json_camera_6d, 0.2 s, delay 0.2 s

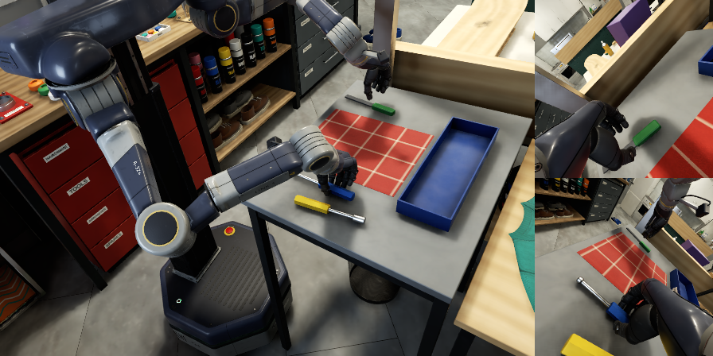R 152 19 941, 13 72 68, 50 -64 58, 20, tips 15 29 125, 21 65 126, 4 63 126, -12 60 122, -28 62 109. L 315 -251 1136, 13 72 68, -78 50 -38, 34, tips 15 -23 124, 21 -72 125, 4 -71 125, -12 -72 122, -28 -74 109. Base. Camera 691, -13 -72 -68
{"right": {"position": [0.152, 0.019, 0.941], "rotation": [-0.856, -0.263, 0.445, 0.500, -0.639, 0.585], "gripper": 0.020, "thumb": [0.015, 0.029, 0.125], "index": [0.021, 0.065, 0.126], "middle": [0.004, 0.063, 0.126], "ring": [-0.012, 0.060, 0.122], "little": [-0.028, 0.062, 0.109]}, "left": {"position": [0.315, -0.251, 1.136], "rotation": [0.611, 0.476, -0.632, -0.780, 0.498, -0.378], "gripper": 0.034, "thumb": [0.015, -0.023, 0.124], "index": [0.021, -0.072, 0.125], "middle": [0.004, -0.071, 0.125], "ring": [-0.012, -0.072, 0.122], "little": [-0.028, -0.074, 0.109]}, "base": [0.000, 0.000, 0.000]}

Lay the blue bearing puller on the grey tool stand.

{"right": {"position": [0.152, 0.019, 0.941], "rotation": [-0.856, -0.263, 0.445, 0.500, -0.639, 0.585], "gripper": 0.002, "thumb": [0.018, 0.057, 0.114], "index": [0.020, 0.050, 0.120], "middle": [0.004, 0.053, 0.122], "ring": [-0.012, 0.055, 0.120], "little": [-0.028, 0.060, 0.109]}, "left": {"position": [0.315, -0.251, 1.136], "rotation": [0.611, 0.476, -0.632, -0.780, 0.498, -0.379], "gripper": 0.034, "thumb": [0.015, -0.022, 0.124], "index": [0.021, -0.071, 0.125], "middle": [0.004, -0.071, 0.125], "ring": [-0.012, -0.072, 0.122], "little": [-0.028, -0.074, 0.109]}, "base": [0.000, 0.000, 0.000]}
